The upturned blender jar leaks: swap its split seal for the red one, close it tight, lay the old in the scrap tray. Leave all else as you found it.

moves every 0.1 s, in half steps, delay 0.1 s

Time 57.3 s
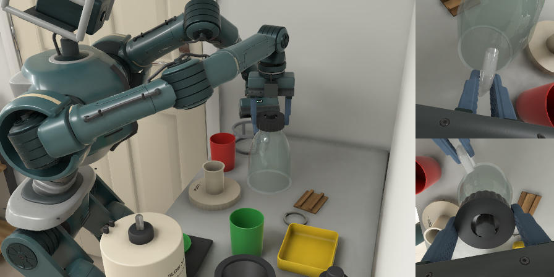C527 R533627518500600500597500477071e486576460 L531652539508574433401501489016e492563531

R498506498500610500500
R498506498500610500500e494484501
R498506498500608500500
R498506498500610500500
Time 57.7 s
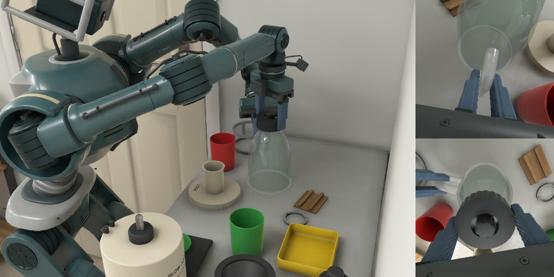C527 R533627518500600501548501412071e485574461 L531652539508574433401501489016e492563531

R498506498500610500500
R496506500500608500500
R496506500500610500500
R496508500500610500500
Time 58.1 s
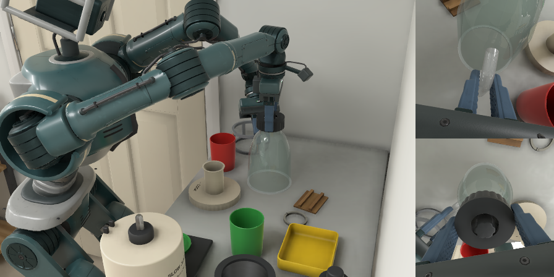C527 R533627518500600501468501405071e484572461 L531652539508574433401501489016e492563531

R496508500500608500500
R496508500500608500500
R498508502500608500500
R498508502500610500500e491482511
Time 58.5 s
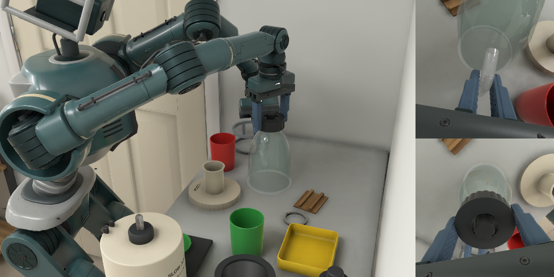C527 R533627518500600501408500460071e482569462 L531652539508574433401501489016e492563531

R498506502500604498500
R498506502500576498500
R498506500500542500514
R498506502500520500500
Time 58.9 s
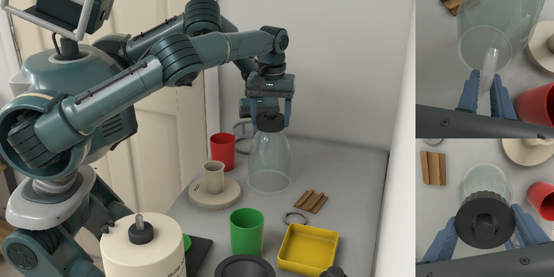C527 R533627518500600501405500531071e481566464 L531652539508574433401501489016e492563531

R500504502
R500500500500502498500
hold
hold
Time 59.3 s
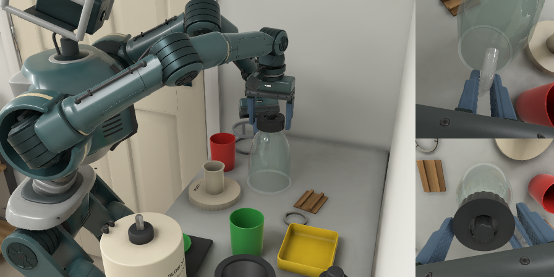C527 R533628518500600500408500539085e481566464 L531652539508574433401501489016e492563531

hold
R502500500498468500500
R502500500498432500500
R500500502500410500500
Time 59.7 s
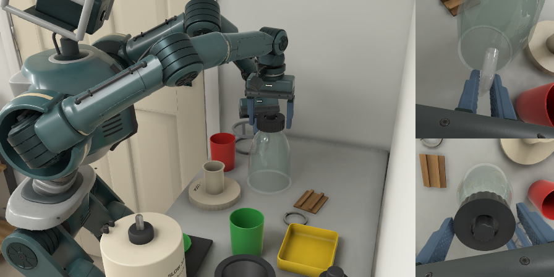C527 R533628518500600500403500523085e481566464 L531652539508574433401501489016e492563531

R500500500500398500500
R500500500500394500500
R500500500500392500500
R500500500500392500500
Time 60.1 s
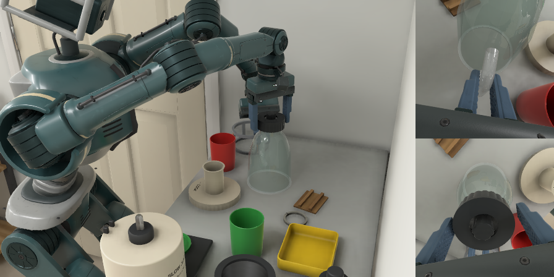C527 R533628518501600500414501448085e482569462 L531652539508574433401501489016e492563531

R500502500498392500500
R500500500498392500500
R500500500500392500500
R500500500500392500500
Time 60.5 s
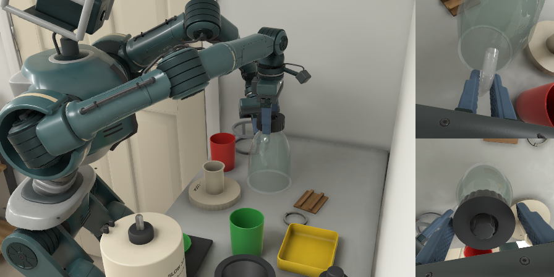C527 R533628518500600500481500402085e484572461 L531652539508574433401501489016e492563531

R500500500498392500500
R500500500498392500500
R500500500500392500500
R500502500500392502500
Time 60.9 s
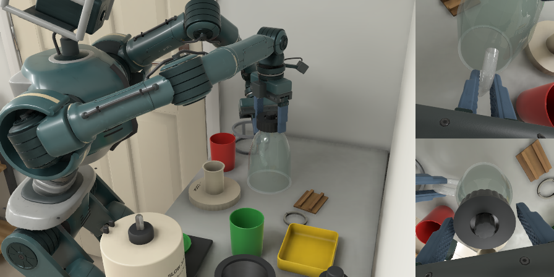C527 R533628518501600500560500420085e485575460 L531652539508574433401501489016e492563531

R500502500498394502500
R500500502500392500500
R500500502500392500500
R500500500500392500500
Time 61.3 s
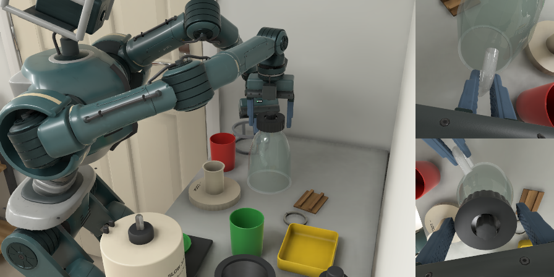C527 R533628518500600500599500490085e486577459 L531652539508574433401501489016e492563531

R500500500500394500500
R500500500500406500500
R500500500500422500500
R500500500498454500500
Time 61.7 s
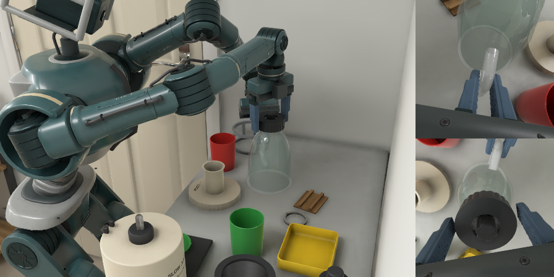C527 R533628518500600500580499560085e487579459 L531652539508574433401501489016e492563531

hold
hold
R502500500500500500460
R500500500500500500460
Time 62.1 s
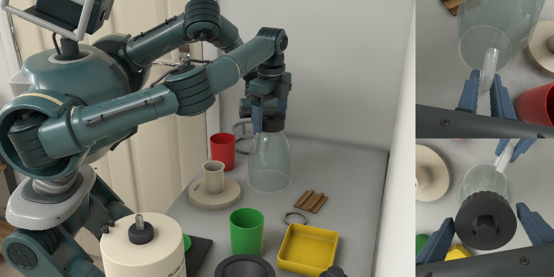C527 R533628518500600500571500570085e487580459 L531652539508574433401501489016e492563531

R500500500500500500460
R500500500500500500460
R500500500500502500490
R500500500500502500490
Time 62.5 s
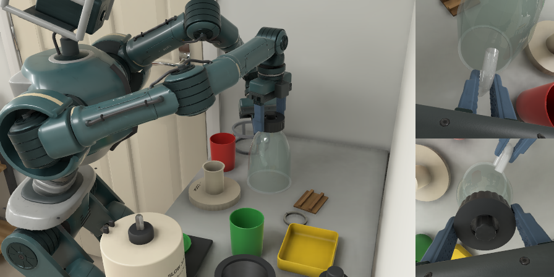C527 R533628518500600500571500570071e487580459 L531652539508574433401501489016e492563531

R500500500500510500490
R500500500500548500500e496492500
R500500498502588500500
R500500498502606500500
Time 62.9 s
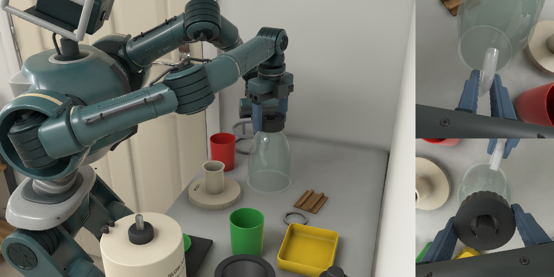C527 R533628518500600500587500550071e486579460 L531652539508574433401501489016e492563531

R500500500502608500500
R500502500502608500500
R500502500502610498500
R498502498500610498500e494482499
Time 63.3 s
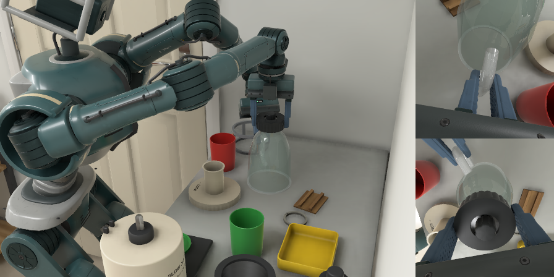C527 R533628518500600500595500470071e486577460 L531652539508574433401501489016e492563531

R498502498500610498500 L500500500500498502500
R498502500500608498500
R498502500500608498500
R498502500500610498500
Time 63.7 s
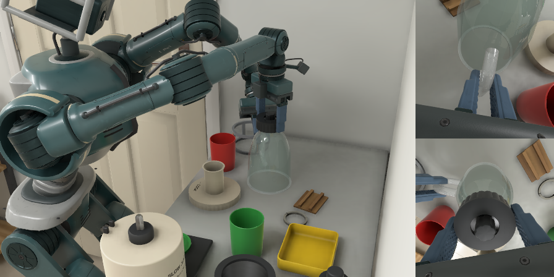C527 R533628518500600500542500409071e485575460 L531652539508574433401501489016e492563531

R498502500500610498500
R498502500500608498500
R498502500500608498500
R498502500500610498500
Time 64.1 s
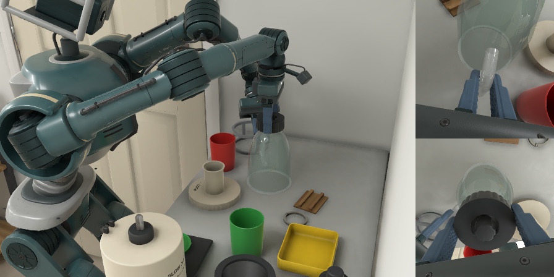C527 R533628518500600500462500408071e484572461 L531652539508574433401501489016e492563531

R498502500500610500500
R498502500500608500500e491482509
R498502500500606498500
R498502500500596498500
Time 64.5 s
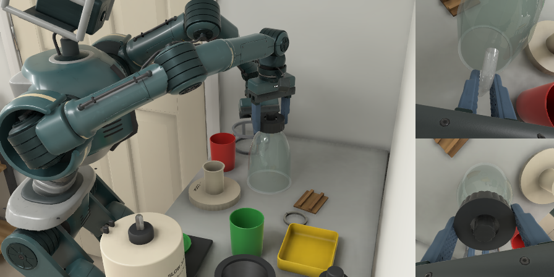C527 R533629518500600500406500466071e483570462 L531652539508574433401501489016e492563531

R498502500500582498500
R498502500500564498500
R500502502500546498500
R506502499500532498500
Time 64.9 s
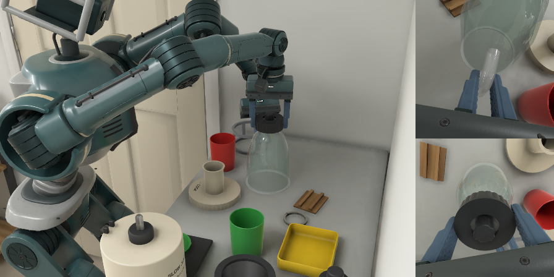C527 R532629518499600501401499517071e481567463 L532652539508574433401502490016e492563532

hold
R510502497500516496500 L492502497
hold
hold
L500500500500500500500
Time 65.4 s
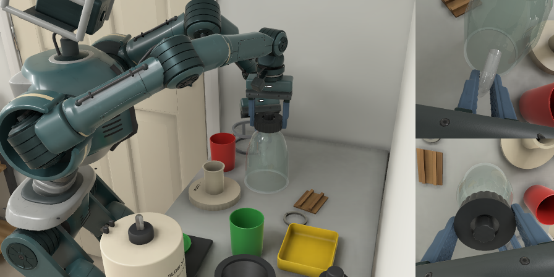C527 R532628518499600500403499522071e481567464 L533652540509574433401502489016e492563532

hold
hold
hold
L500500500500500500500
hold
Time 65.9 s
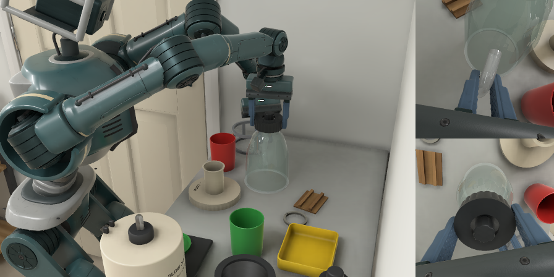C527 R532628518499600501403498524071e481567464 L533652540509574433401503490016e493563532

hold
hold
R508502497498506496519 L498500500500498502522
hold
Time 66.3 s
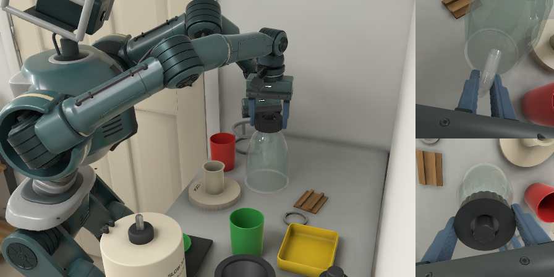C527 R532628518499600501403499525071e481567464 L533652540509574433400504491017e493563532

R506502497
hold
R500500500500502500509
R500500500500486500500 L496496502500498502500
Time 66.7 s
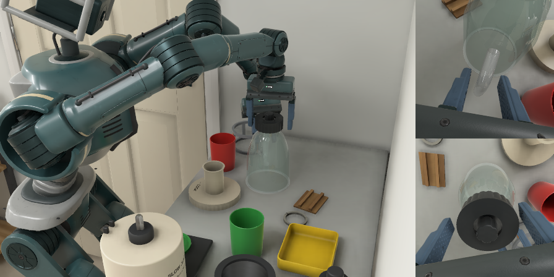C527 R533629518500600500404500528094e481567464 L533652540508574433400503490038e493563532

R500500500500464500500 L489488509500496504500
R500500500500438500500 L488474519500496504500
R500500500500416500500 L492456527
R500500500500404500500 L492442525500500502500
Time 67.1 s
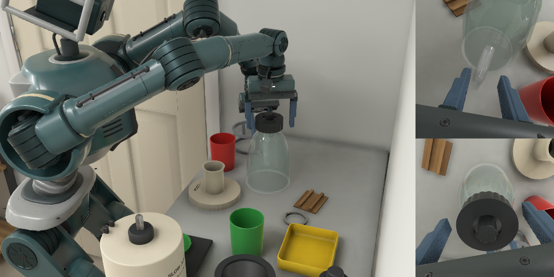C527 R533629518500600500400500493099e482568463 L531648543508574433401500488038e492561532

R498498500500402500500 L490436517
R500498500493402495500 L484436505
R504502498485402485500 L482436500500498500500
R506502499481402474500 L486448499e467468495
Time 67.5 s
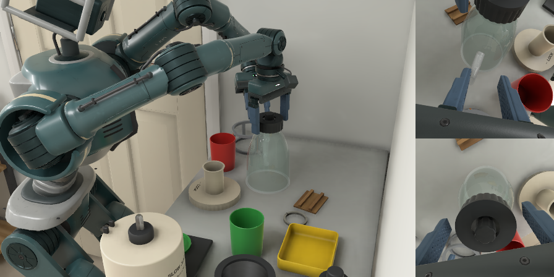C527 R533629518504600497433501426099e483570462 L528634546508574434401500488038e486554532

R508500501485402467500 L490464499e476472504
R508498503491402465500 L494480501e486482505
R505498506499404466500 L498494500e496494504
R503500508505402465500
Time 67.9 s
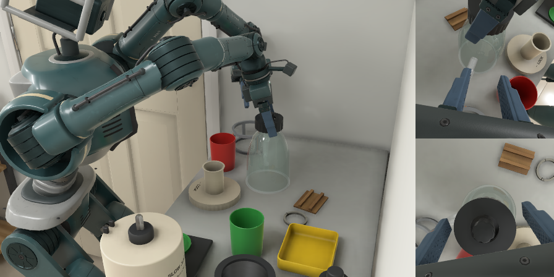C527 R535629518531595501502500400099e481565455 L526626546509574434401500487038e481548532

R499500508511402467488
R497500508517406470500
R495500509522412476500
R495500507522420480500
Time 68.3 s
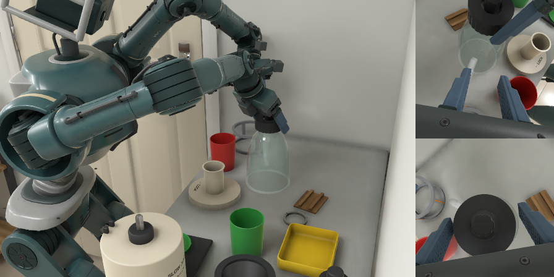C527 R534629520540583538568500427087e481568435 L526626546509574434401500487038e481548532

R496500504521432486500
R496500500515450491500 L500500500
R498500500508476495500
R500500500502494498500
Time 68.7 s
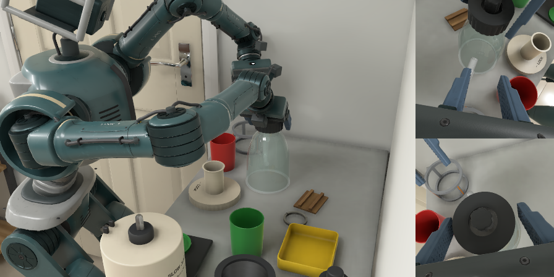C527 R533629520525573564593500464087e483585421 L526627546509574434401500487038e481548532

R500502502
R500502500
hold
R500500500500500500460
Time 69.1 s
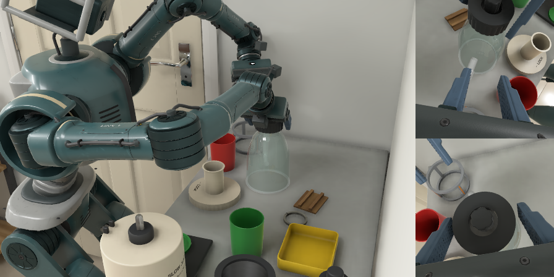C527 R533629520524573564594500465087e483586420 L526627546509574434401500487038e481548532

R500500500500500500460
R500500500498500502460
R500502500498500502460
R500502500498500500490
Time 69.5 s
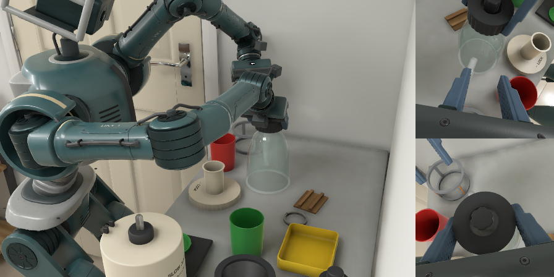C527 R533629521524573564594500465072e483586421 L526627546509574434401500487038e481548532

R500502500500500500490
R500502500498500502490
hold
hold
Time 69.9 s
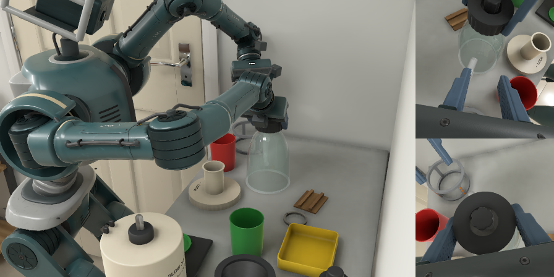C527 R533629521524573564594500465071e483586421 L526627546509574434401500487038e481548532

R502492502
R506484503498502502500
R524480516500510500500
R543478528502520498500
R555480533502528498500
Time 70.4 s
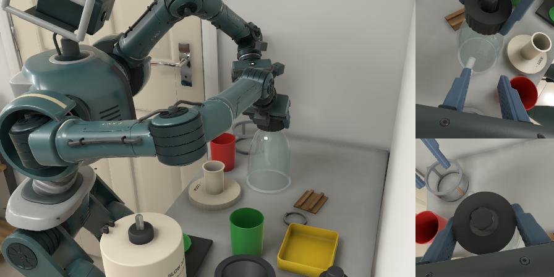C527 R536628522525574562592500462071e484585423 L527627546509574434401500487038e481548532

R559484533502530498500e510470559
R559488533504532498500
R559490533502532498500
R557492533502532498500
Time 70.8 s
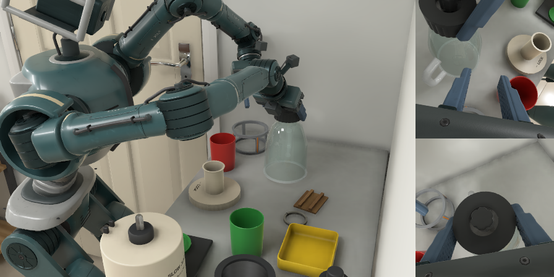C527 R549626529539574555581500442071e486580437 L527627546509574434401500487038e481548532

R557490533502530498500
R557490533502530500500
R553492529502526500500
R536500521502516498500
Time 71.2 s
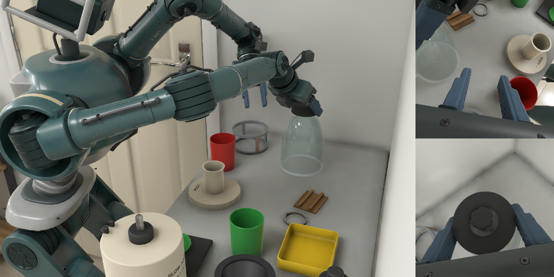C527 R562626537551574544565500424071e487580454 L527627546509574434401500487038e481548532

R519506508
R508510501
R504512500500500500519
hold
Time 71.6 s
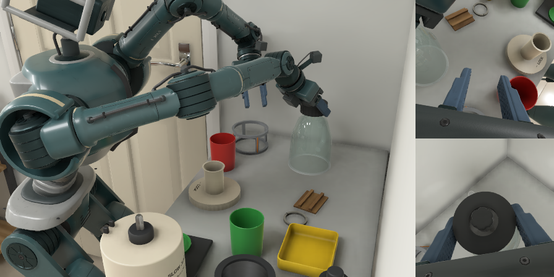C527 R567628540554574540560500420071e487583462 L527627546509574434401500487038e481548532

R498506500500500500500
hold
hold
hold
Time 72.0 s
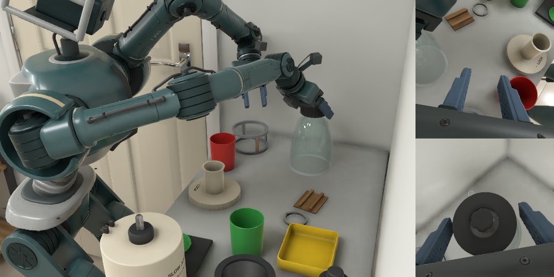C527 R567629540555573540560500420090e487584463 L526627546509574434401500487038e481548532

R493492495
R483480488
R470464475498500502500
R458460460495500509500
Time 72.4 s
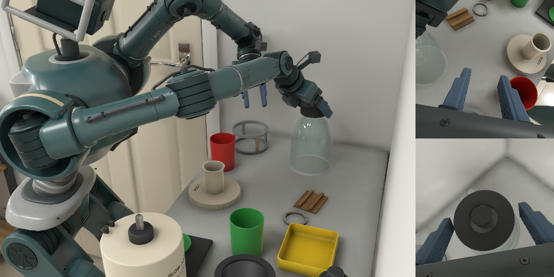C527 R566627539555573540560500420090e487581460 L526627546509574434401500487038e481548532

R452480436488500517500
R450512418484500522460
R456540412482500524460
R464558413480500526460
